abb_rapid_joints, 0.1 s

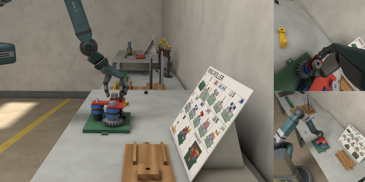R joints 52 47 116 -19 -3, 391 -403 120, -3 0 -100, 64 -77 -2, 45, tips 15 16 124, 24 76 125, 7 77 125. Torso joints 769. Base. Camera -662 -1118 437, 84 48 -23, 50 -87 1
MoveAbsJ [52.1,46.6,116.2,-18.6,-2.5], vmax, fine, tool0;
g_MoveTo 45.0;
Set_thumb [15.0,16.5,124.3];
Set_index [24.0,76.2,125.1];
Set_middle [6.6,76.6,125.1];
Set_torso [769.1];
Set_base [0.0,0.0,0.0];

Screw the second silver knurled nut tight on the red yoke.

MoveAbsJ [52.2,46.6,117.8,-23.0,-2.4], vmax, fine, tool0;
g_MoveTo 44.7;
Set_thumb [15.0,17.2,124.3];
Set_index [24.0,77.2,125.1];
